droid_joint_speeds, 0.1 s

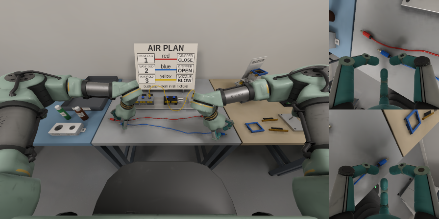R joints 100 34 -116 121 -143 130 9, 409 -280 44, 0 -58 -82, -87 -40 29, 27, tips 0 -21 133, 19 11 133, -19 11 133. L joints 95 33 -105 112 -143 122 -6, 473 225 41, 9 39 -91, 74 -64 -20, 26, tips 0 22 132, 18 -11 132, -18 -10 132. Torso joints 330. Base. Head 0 46. Camera 107 0 515, 69 0 -72, 0 -100 0

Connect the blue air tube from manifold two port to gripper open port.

[-0.01, -0.05, -0.03, -0.03, 0.00, 0.02, 0.00, 0.81, 0.000, 0.000, 0.000, 0.000, 0.000, 0.000, 0.000, 0.000, 0.000, 0.00, 0.00, 0.00, 0.00, 0.00, 0.00, 0.00, 0.82, 0.000, 0.000, 0.000, 0.000, 0.000, 0.000, 0.000, 0.000, 0.000, 0.000, 0.000, 0.000, 0.00, 0.00, 0.00]
